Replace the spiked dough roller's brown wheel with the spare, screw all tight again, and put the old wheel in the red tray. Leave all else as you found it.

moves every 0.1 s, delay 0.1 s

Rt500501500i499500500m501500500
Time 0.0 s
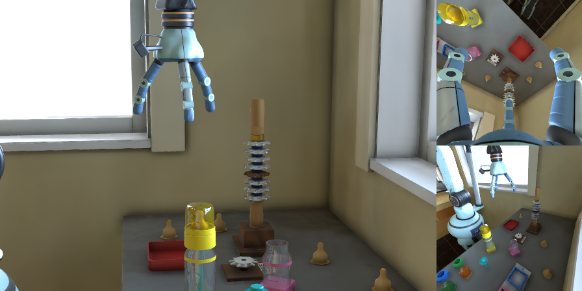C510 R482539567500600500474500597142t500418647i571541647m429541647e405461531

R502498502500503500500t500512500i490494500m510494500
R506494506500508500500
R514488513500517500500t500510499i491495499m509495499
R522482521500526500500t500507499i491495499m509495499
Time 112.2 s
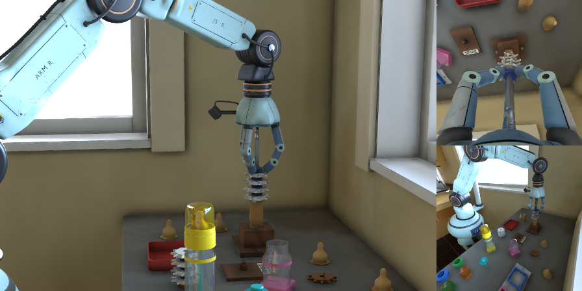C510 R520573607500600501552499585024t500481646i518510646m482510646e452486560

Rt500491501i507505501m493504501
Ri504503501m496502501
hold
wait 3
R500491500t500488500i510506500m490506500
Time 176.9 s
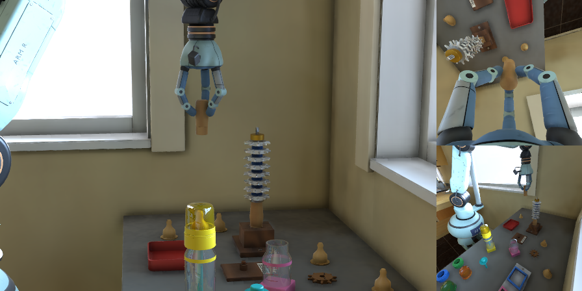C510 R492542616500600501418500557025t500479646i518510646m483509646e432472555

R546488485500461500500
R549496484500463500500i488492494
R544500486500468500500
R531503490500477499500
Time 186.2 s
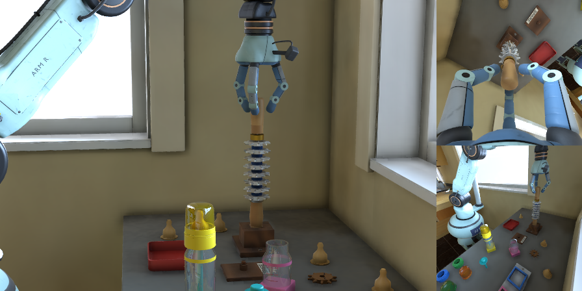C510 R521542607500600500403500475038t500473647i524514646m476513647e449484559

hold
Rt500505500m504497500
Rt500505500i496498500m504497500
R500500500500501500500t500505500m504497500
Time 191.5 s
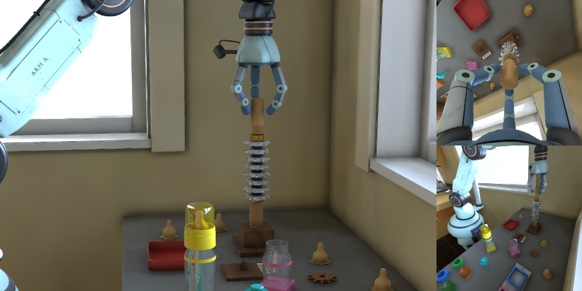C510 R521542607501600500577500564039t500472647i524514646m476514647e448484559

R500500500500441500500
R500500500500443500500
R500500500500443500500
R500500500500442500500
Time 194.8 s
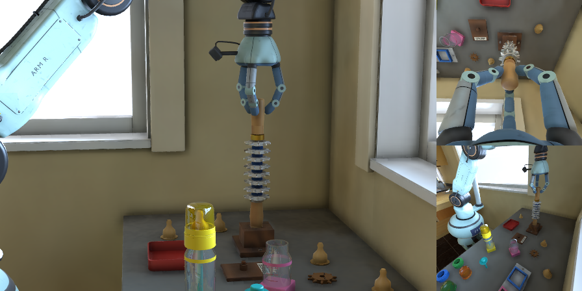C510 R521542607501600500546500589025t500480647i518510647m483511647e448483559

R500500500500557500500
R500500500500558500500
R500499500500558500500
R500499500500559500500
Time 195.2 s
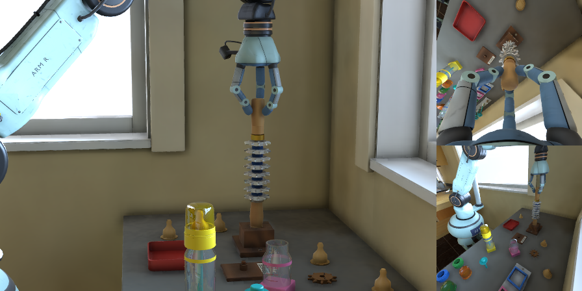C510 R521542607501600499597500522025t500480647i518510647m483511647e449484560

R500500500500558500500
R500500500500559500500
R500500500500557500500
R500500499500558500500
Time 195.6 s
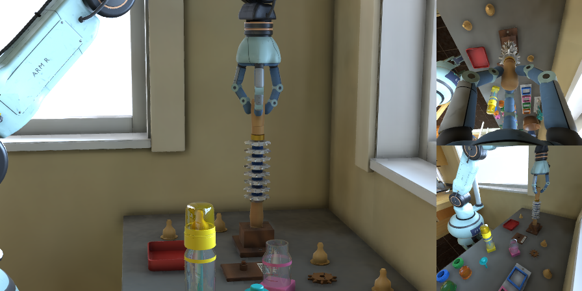C510 R521542607500600499580500439025t500480647i518510647m483511647e449484560

R500500499500558500500
R500500500500558500500
R500500500500558500500
R500500500500558500500i485494493m513489493
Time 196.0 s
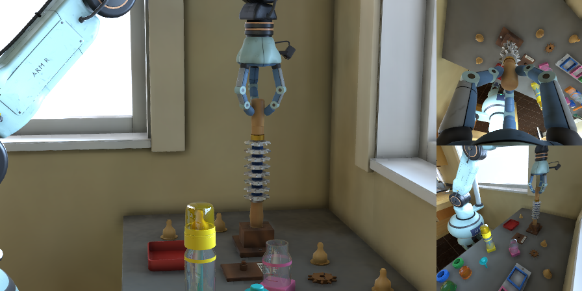C510 R521542607499600500505500400025t500480646i518510647m483511647e449484560

R500499500500553500500
R500499500500534500500
hold
R499500500500502500500
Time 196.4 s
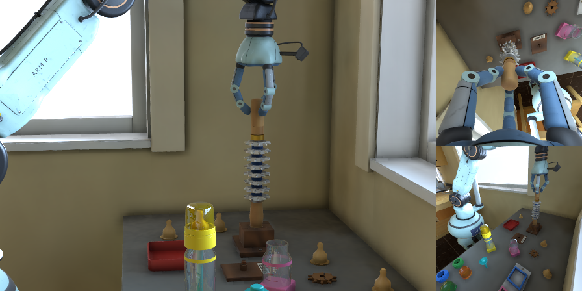C510 R521542607499600501438500422025t500480646i518511646m482510647e449484559

hold
R500499500
hold
Rt500508497i489495495m510492495
Rt500503499i496498499m504497499
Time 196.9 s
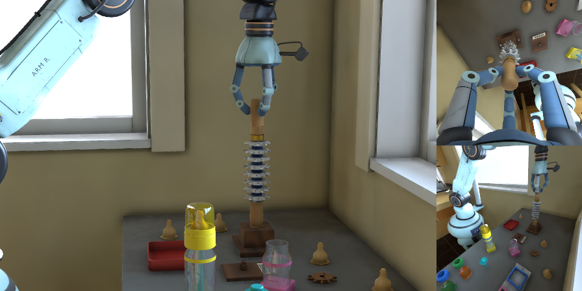C510 R521542607499600501436500423025t500480647i518511646m482510647e449484559

R500500500500496500500t500499500i501500500m499501500
R500500500500476500500t500497500i503502500m497502500
R500500500500454500500t500495499i504502499m496502499
R500500500500444499500t500493499i506503499m495503499
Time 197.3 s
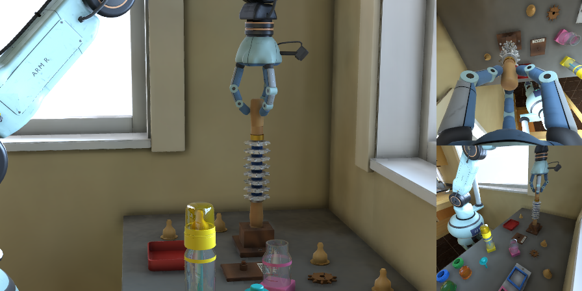C510 R521542607499600500457500410030t500478647i520512647m479511647e449484559

R500500500500443499500t500496500i504502500m497502500
R500500500500442500500
R500500500500442500500
R500500500500442500500
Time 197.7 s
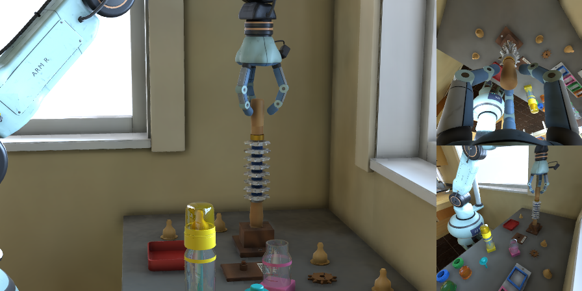C510 R521542607500600500540500408039t500473647i524514646m476514647e449484560

R499500500500442500500
R500500500500443500500
R500500500500442500500
R500500500500442500500
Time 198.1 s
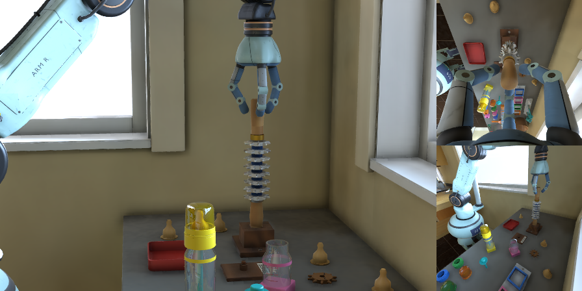C510 R521542607500600499596500471039t500473647i524514646m476514647e449484559

R500500500500442500500
R500500500500443500500
R500500500500442500500
R500500500500443500500
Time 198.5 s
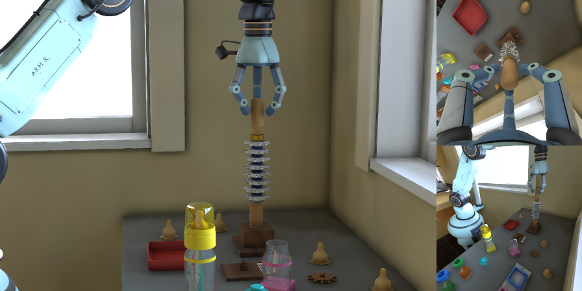C510 R521542607501600500583500555039t500473647i524514646m476514647e448483559

R500500500500443500500
R500500500500442500500
R500500500500443500500
R500500500500442500500
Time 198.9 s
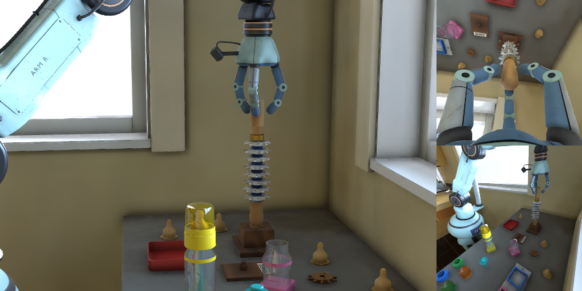C510 R521542607501600500512500599039t500473647i524514646m476514647e448483559

R500500500500447500500
R500500500500466500500
R500500500500488500500
hold
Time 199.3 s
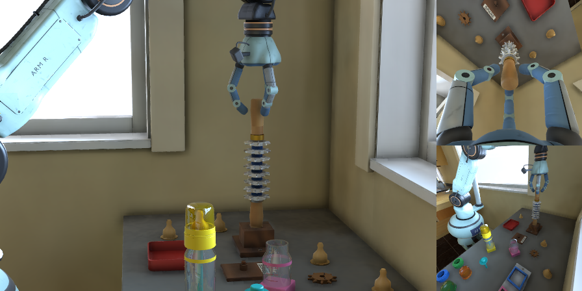C510 R521542607500600501452500588039t500473647i524514646m476514647e448483559

hold
Rt500505500i495497500m505497500
Ri491495500
R500500500500501500500t500505500i496498500m505497500
Rt500505500i496497500m505497500
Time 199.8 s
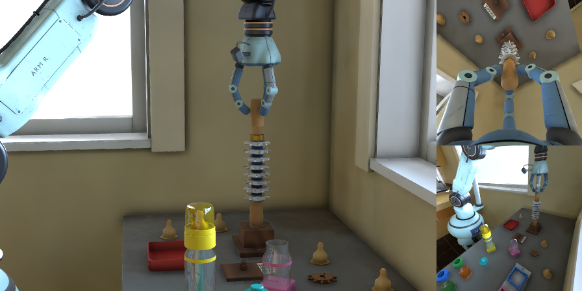C510 R521542607500600501452500588029t500477647i519511647m480511647e448483559

Rt500504498i494497497m507497497
R500500500500504500500t500513494i482490490m518490490
R500500500500521500500t500521488i472484481m528484481
R500500500500540500500t500523488i471484480m529483480
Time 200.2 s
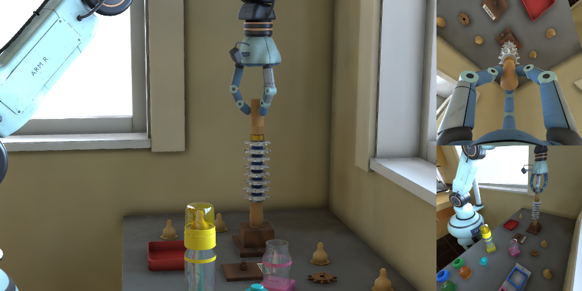C510 R521543607500600501458500591024t500480646i518510646m483510646e448483559

R500499500500549500500t500523488i470484480m528483480
R500499500500551500500t500520489i473486482m526485482
R500499500500551500500t500522487i470484479m528483479
R500499500500552500500
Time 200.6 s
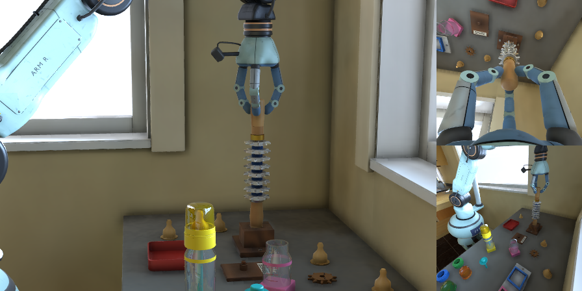C510 R521543607501600500528500596023t500480645i517509646m483510646e448483559

R500499500500552500500
R500499500500552500500
R500499500500552500500
R500499500500550500500
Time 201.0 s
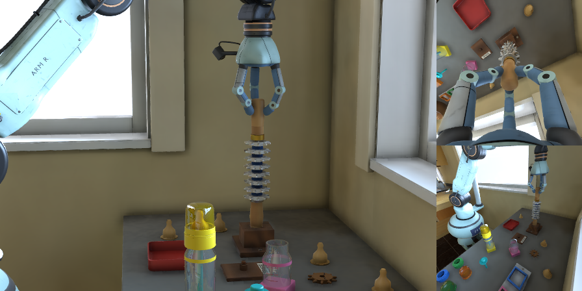C510 R521543607501600500587500549023t500481645i517509646m483510646e448483559

R500499499500542500500
R500499499500532500500t500520490i472487482m525483483
R500499500500527500500t500516492i475491486m519484487
R500499500500525500500t500518491i471491484m520482485
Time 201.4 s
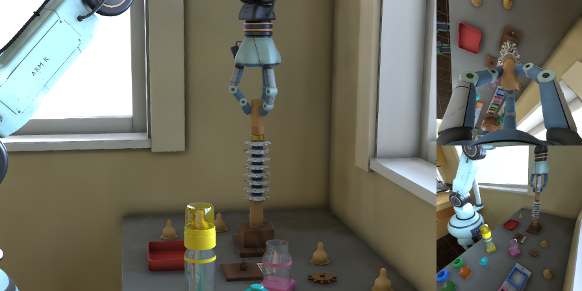C510 R521543607500600500600500493023t500481645i519507646m485512645e448483559

R500499500500516500500t500521489i467490480m522479482
Rt500522488i466490479m523477481
Ri465491479
hold
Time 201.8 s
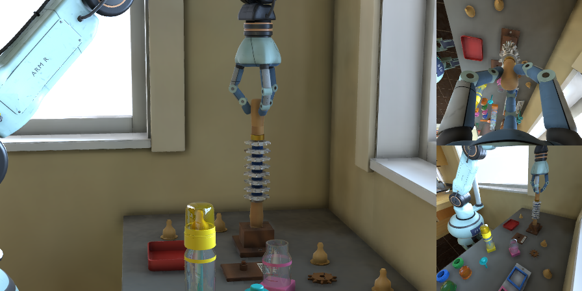C510 R521543607500600500597500475023t500481645i519506646m486513645e449484559

Ri465492479m522476481
hold
Rt501522488i464493478m522475481
R500498500
hold
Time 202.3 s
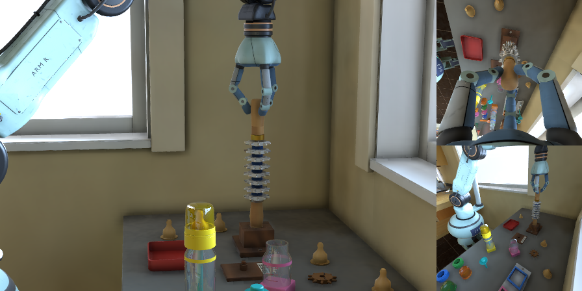C510 R521543607500600500597500476023t500481645i519507646m485512646e449484559

Rt501522488i464493478m522474480
hold
hold
R500498499500512500500t501522488i464494478m522474480
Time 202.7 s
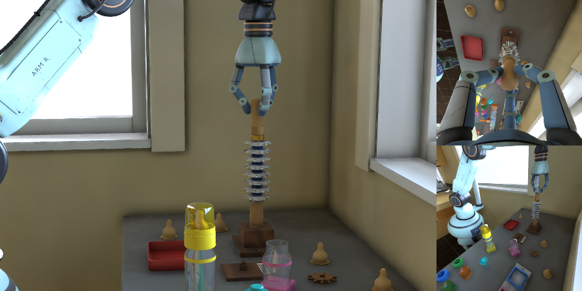C510 R521543607500600500597500476023t500481645i518507646m484512646e449484559

R500498499500522500500
R500498500500517500500
Rt501522488i463496478m521472480
Rt501522488i463497478m520470479
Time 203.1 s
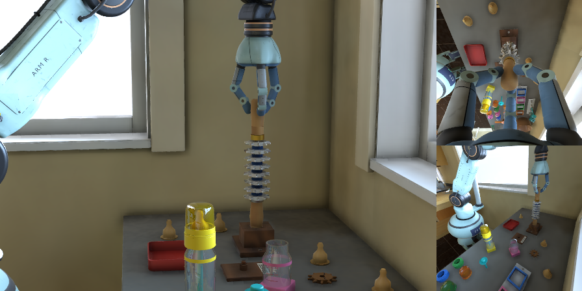C510 R521543607500600500590500457023t500481645i518506645m485513646e449484559

R500499499
R500499499500502500500t501522488i464499479m521469478
R500499499500508500500t501522488
R500499499500513500500t501522488m521468478
R499499499500510500500t501522488
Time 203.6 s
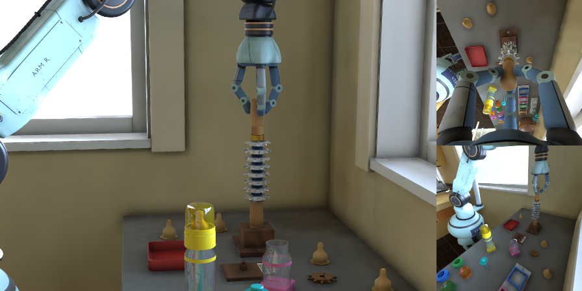C510 R521542607500600499587500451023t500480645i516508645m484513646e449484560

Rt501522488i466498479m520467477
Rt501522488
Rt501523488i466498480m520466477
Rt501518491i473496485m518473483
Rt500506497i491499496m507492496
Rt500499500i501501500m499500500
Rt500497500i502502500m497501500
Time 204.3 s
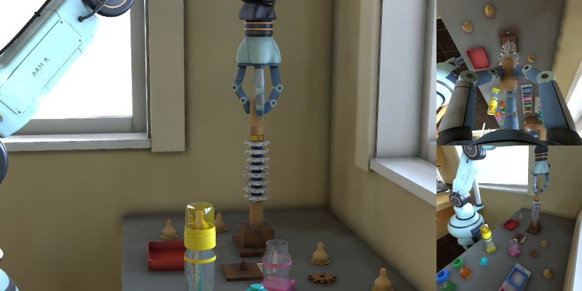C510 R521542607500600500585500447023t500479646i516507645m484514646e449484559

Rt500496500i503503500m495502500
Rt500491500i508507500m490502500
R500500500500501500500t500494501i508507501m492501500
Ri506504501m495500500
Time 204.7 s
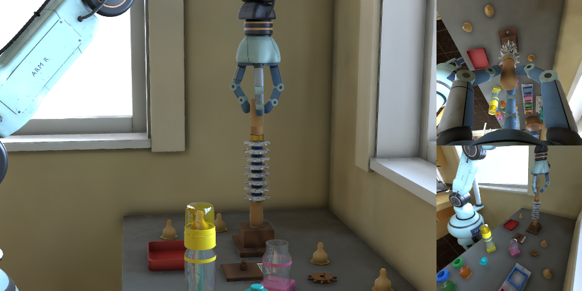C510 R521542607500600499584500446035t500474646i521511645m479516646e449484559

Ri502502501m498499500
hold
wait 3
R500501500
hold
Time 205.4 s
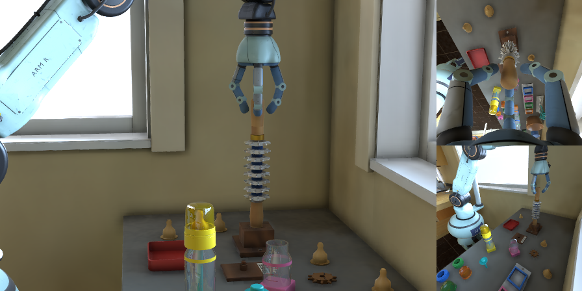C510 R521542607500600500584500445044t500470647i526515647m474515646e449484559

hold
hold
R500492500
R500483500
R501475499
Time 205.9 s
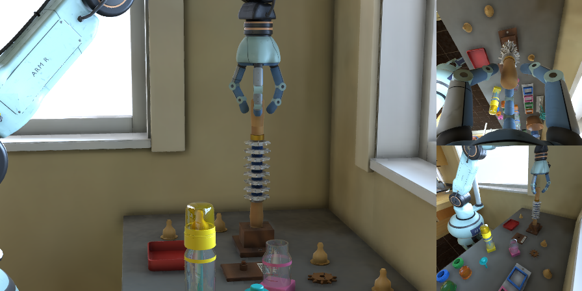C510 R521541607500600499584500445044t500470647i526515647m474515646e449484559

R503472497
R508479488500499500500
R514490478
R521496466500499500500
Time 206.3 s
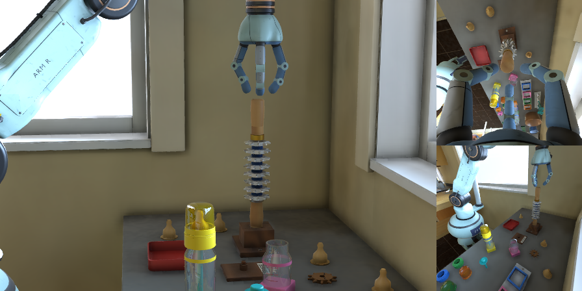C510 R522531605500600500584500446044t500470647i526515647m474515646e450485560

R526499458500498500500
R528500455500498500500
R528501455499498500500
R527502455499498500500
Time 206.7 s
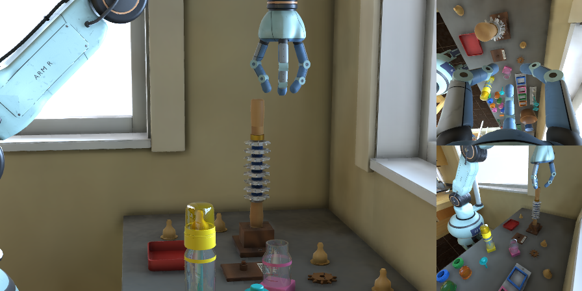C510 R533530588500600500585500448044t500470647i526515647m474515646e456487554

R527504456500498500500
R525513459500498500500
R523524463499497500500
R517536474
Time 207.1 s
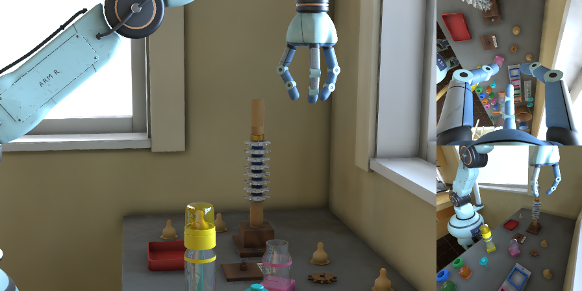C510 R544532568499600500587501450044t500470647i526515647m474515646e464494547

R511545483500498499500
R505549492500498499500
R501552497500498499500
R500552500500498500500
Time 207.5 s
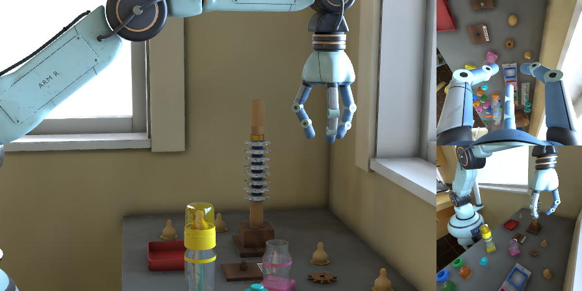C510 R550551560500600500589500453044t500470647i526515647m474515646e466494543

R499552500500498500500
R500552500500498499500
R500552500500498499500
R500552500500498500500
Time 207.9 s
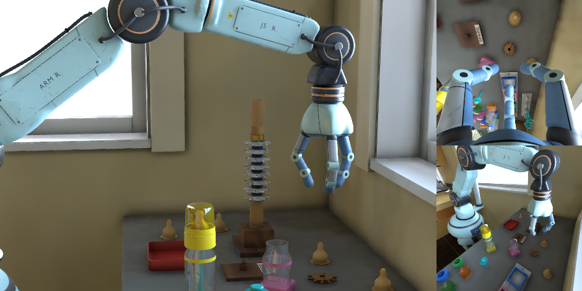C510 R550574560500600500590500456044t500470647i526515647m474515646e467496544

R500553500500498500500
R499551500500498500500
R499548500
R500536500500499499500
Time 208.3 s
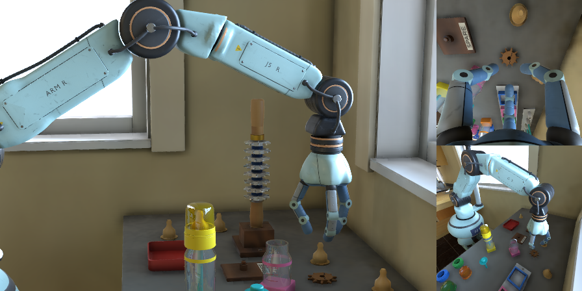C510 R550597560499600500591500459044t500470647i526515647m474515646e471503544

R500523500500499499500
R500510500
R500503500
hold
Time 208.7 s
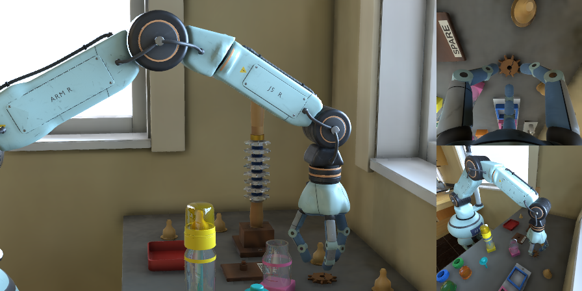C510 R550608560500600500592500460044t500470647i526515647m474515646e474507545

hold
hold
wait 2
R500506499t500503499i497498499m503498499
R500513499t500506498i492495497m507496497
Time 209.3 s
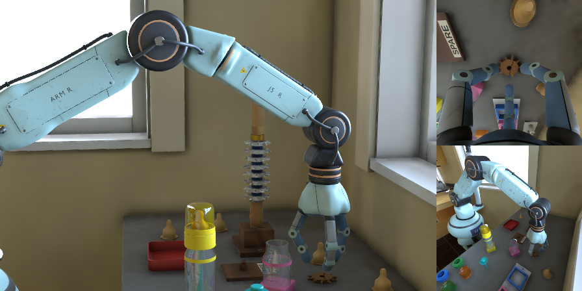C510 R550609560500600500592500460044t500470647i526515647m474515646e474507545

R500515499t500502499i497498499m503498499
R500512500t500505499i494496498m506496498
R500506500t500498501i503502502m497501502
Rm497502502
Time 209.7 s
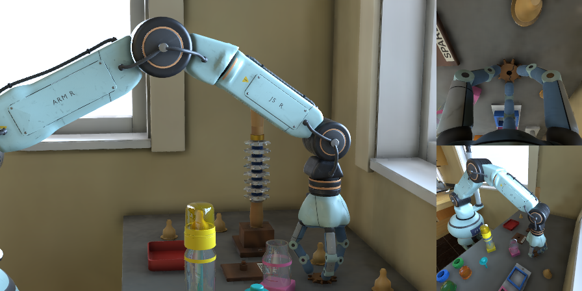C510 R550614560500600500592500460031t500476645i520511645m480512644e476510545

R500500500
hold
Rt500505500i495497500m505497500
Rt500511500i489494500m510494500
Rt500511500i489494500m510494500
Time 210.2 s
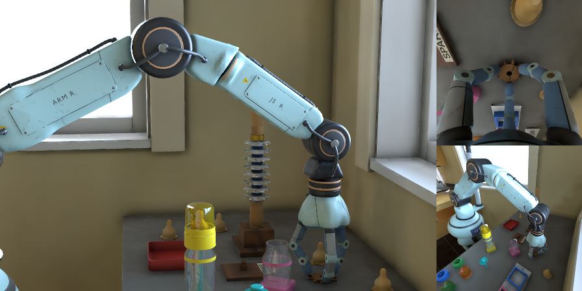C510 R550614560500600500592500460037t500474646i523513647m477513647e476510545

Rt500503500i498499499m502499499
Rt500502498i497498497m505497497
Rt500505497i493496495m509494495
Rt500502498i496497497m506496497
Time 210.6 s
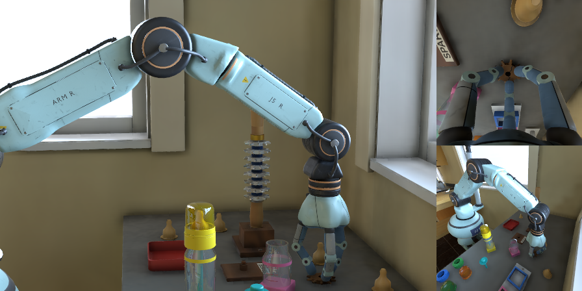C510 R550614560500600500592500460024t500480647i516510646m482511647e476510545

Rt500504498i494497497m507496496
hold
hold
hold
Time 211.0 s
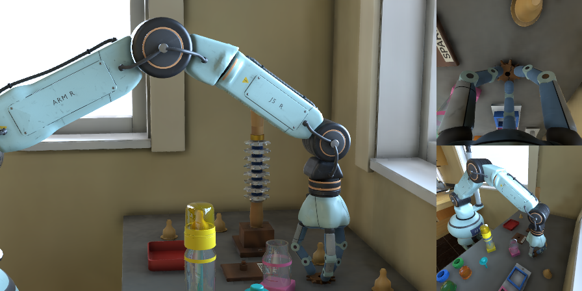C510 R550614560500600500592500460024t500479646i516509646m482510646e476510545

hold
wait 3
R500493500
R500484500
R500471500
